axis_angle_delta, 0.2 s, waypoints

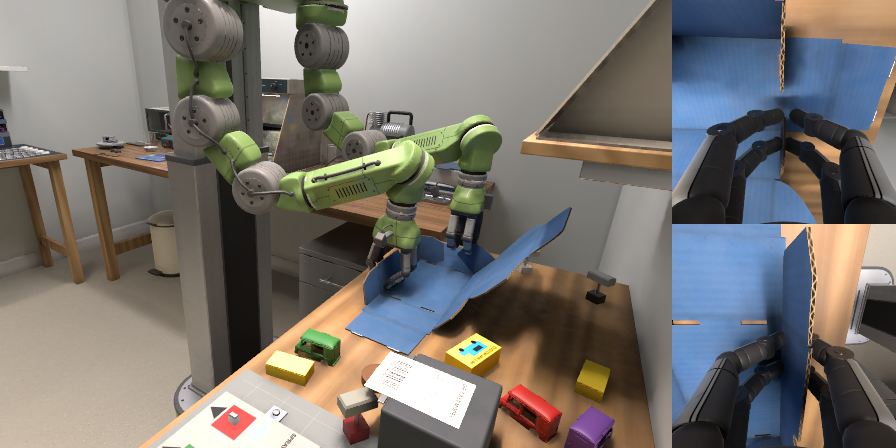R 440 -61 800, -8 0 -100, -100 -2 8, 0, tips 19 -4 145, 18 8 146, -18 7 145, -18 -6 145. L 543 113 842, 1 1 -100, 3 100 1, 4, tips 18 13 143, 18 -8 142, -18 -7 144, -18 7 144. Base. Camera 732 -762 1199, -49 80 -34, 85 53 3

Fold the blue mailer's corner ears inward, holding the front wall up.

right position: -0.3 -0.1 -0.8; rotation: -0.91 -0.14 0.39 0.4; thumb: 0.0 2.5 -1.5; index: 0.0 -3.8 -2.6; middle: 0.0 -3.7 -2.6; ring: 0.0 3.5 -2.4
left position: -0.8 -0.5 -0.6; rotation: -0.11 0.99 -0.05 0.3; gripper: 0.4; thumb: 0.0 0.0 0.0; index: 0.0 0.0 0.0; middle: 0.0 1.1 -0.5; ring: 0.0 -1.3 -0.7
base: 0.0 0.0 0.0
